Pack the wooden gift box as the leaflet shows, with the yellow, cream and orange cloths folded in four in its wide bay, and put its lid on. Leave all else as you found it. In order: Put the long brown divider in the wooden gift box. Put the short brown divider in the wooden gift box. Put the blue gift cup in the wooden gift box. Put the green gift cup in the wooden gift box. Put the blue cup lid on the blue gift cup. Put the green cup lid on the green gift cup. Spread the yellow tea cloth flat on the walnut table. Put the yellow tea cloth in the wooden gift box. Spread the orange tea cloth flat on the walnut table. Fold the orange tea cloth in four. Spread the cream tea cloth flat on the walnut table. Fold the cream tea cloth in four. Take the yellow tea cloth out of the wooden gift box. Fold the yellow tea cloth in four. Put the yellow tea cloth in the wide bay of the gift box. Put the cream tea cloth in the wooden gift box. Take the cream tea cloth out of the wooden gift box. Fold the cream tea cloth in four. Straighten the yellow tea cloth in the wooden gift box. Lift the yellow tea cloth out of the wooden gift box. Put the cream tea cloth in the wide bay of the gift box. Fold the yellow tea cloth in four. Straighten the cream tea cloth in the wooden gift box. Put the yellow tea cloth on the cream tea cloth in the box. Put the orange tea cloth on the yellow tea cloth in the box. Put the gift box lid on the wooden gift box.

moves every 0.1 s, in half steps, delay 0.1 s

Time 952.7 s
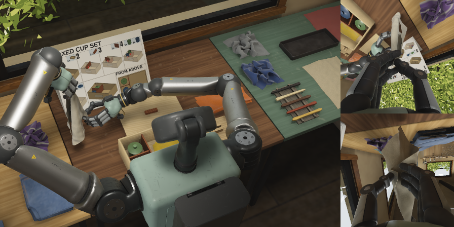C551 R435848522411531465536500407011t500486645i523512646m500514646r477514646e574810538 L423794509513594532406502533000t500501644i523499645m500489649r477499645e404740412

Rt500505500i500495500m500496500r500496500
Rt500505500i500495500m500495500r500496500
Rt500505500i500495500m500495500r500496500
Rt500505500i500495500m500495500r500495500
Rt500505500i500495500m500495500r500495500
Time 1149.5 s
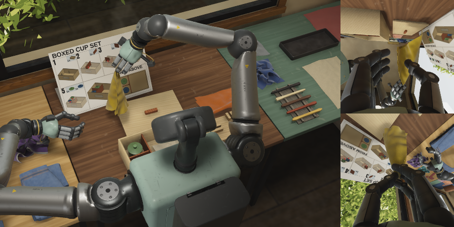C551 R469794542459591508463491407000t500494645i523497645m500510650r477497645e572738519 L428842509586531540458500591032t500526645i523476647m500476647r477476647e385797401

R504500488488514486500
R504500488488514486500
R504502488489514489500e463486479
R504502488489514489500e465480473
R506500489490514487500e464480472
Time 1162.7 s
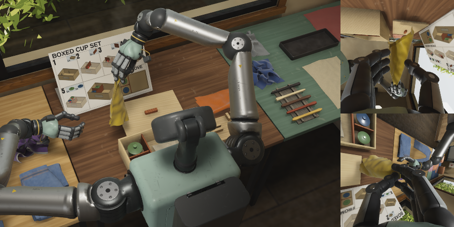C551 R469796532457574448442434453000t500495645i523497645m500510650r477497645e572746524 L428842509586531540458500591032t500526645i523476647m500476647r477476647e385797401

R504500498 L504498498t500496500i500504500m500503500r500504500
R504500498502502497500 L506498499501500498500t500498500i500501500m500501500r500502500
R502498497506502492500e482478481 L509498502t500494498i500503499m500503499r500504499
R501498496511500489500 L512500501500500497500t500498500i500502500m500502500
R502498494514500486500 L514500498501500496500t500498500i500501500m500501500
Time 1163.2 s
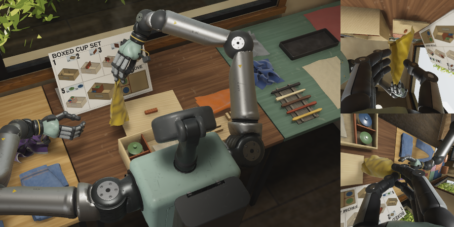C551 R469796532461579452438439450000t500495645i523497645m500510650r477497645e570741520 L429843509587530540458501591026t500522644i523479646m500478646r477479646e385798401

R502500497516502482500 L516500500502500497500t500496499i500502500m500502500r500503499
R501500496520502480500 L516502502502498497500t500500501i500501500r500500501
R501498496520502480500 L519502502502500497500t500498500r500501500
R501498496519502479500 L518502499504500495500t500502500m500501500r500499500
R504500495519502479500 L517502501502500494500t500501500
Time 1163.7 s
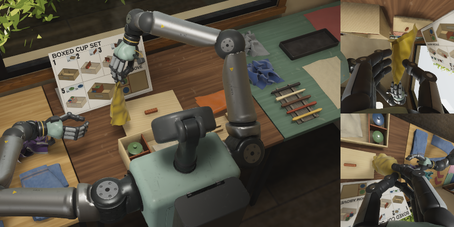C551 R469796532474590465429458444000t500495645i523497645m500510650r477497645e561733511 L433843510588526540458500591023t500520645i523480646m500480646r477480646e385800401

R504500495520500480500 L516502502501500496500
R502500497519500479500 L519502502502500497500
R501500496519502479500 L520502500502500497500
R501500496522502479500 L517502501501500496500
R502500494518502481500 L517500501502500497500
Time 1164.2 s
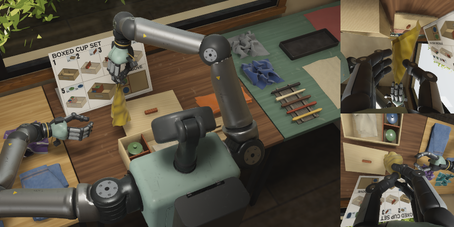C551 R469797531495599485422486439000t500495645i523497645m500510650r477497645e545726494 L437844510589521541458501591023t500521645i523480646m500480646r477480646e385802402

R502502494516502482500 L517500501502500497500
R502502497514500486500 L513500503502498497500
R502500497511500489500 L512502501
R504500498510502490500 L510500500501500498500
R504500498506500492500
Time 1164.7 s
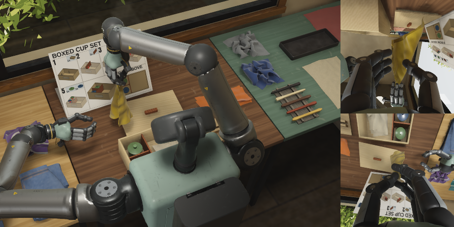C551 R469797531508600497420504440000t500495644i523497645m500510650r477497645e535726484 L441845511589518541458500591023t500521645i523480646m500480646r477480646e385804402

R503498500504500495500e487500487 L506500499
Re495498493
R504498498
hold
L501498498
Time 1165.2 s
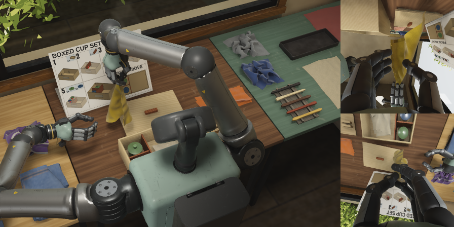C551 R469797531510599499421507440000t500495644i523497645m500510650r477497645e534725481 L441845511589518541458500591023t500521645i523480646m500480646r477480646e385804402

hold
hold
hold
hold
hold
